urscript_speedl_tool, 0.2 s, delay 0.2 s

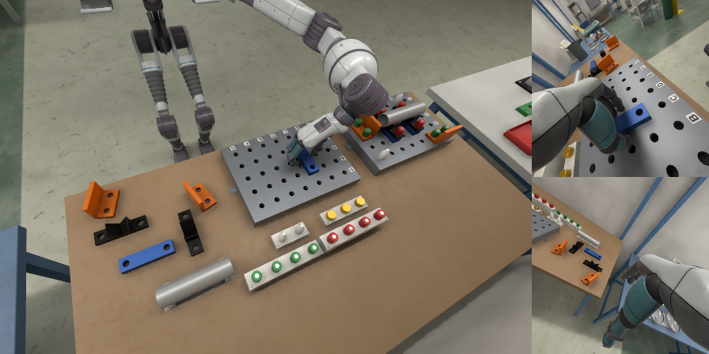R -575 358 440, 0 100 0, 38 0 -92, 119, tips 21 -14 152, 30 130 154, 6 130 155. L 180 611 468, 1 100 0, 90 -1 44, 54, tips 21 -20 153, 34 -95 155, 9 -95 154. Base. Camera 674, 7 85 52, 100 -9 0

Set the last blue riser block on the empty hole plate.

speedl(in_tool([0.000, 0.000, 0.000, 0.00, 0.00, 0.00]), a=5) # right
rq_move(0) # right
set_thumb([0.000, 0.000, 0.000]) # right
set_index([0.000, 0.000, 0.000]) # right
set_middle([0.000, 0.000, 0.000]) # right
speedl(in_tool([-0.002, -0.020, -0.079, 0.00, 0.00, -0.09]), a=5) # left
rq_move(138) # left
set_thumb([0.000, 0.000, 0.000]) # left
set_index([0.000, 0.000, 0.000]) # left
set_middle([0.000, 0.000, 0.000]) # left
set_base([0.000, 0.000, 0.00])
